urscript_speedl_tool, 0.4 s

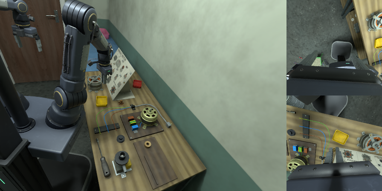R -161 557 806, 0 100 -1, -65 1 76, 9. L -627 440 885, 0 100 0, 100 0 -9, 110. Base. Camera 780, 11 61 78, 98 -18 0

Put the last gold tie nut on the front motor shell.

speedl(in_tool([-0.014, 0.036, 0.002, 0.00, 0.00, -0.02]), a=5) # right
rq_move(255) # right
speedl(in_tool([0.000, 0.000, 0.000, 0.00, 0.00, 0.00]), a=5) # left
rq_move(0) # left
set_base([0.000, 0.000, 0.000])
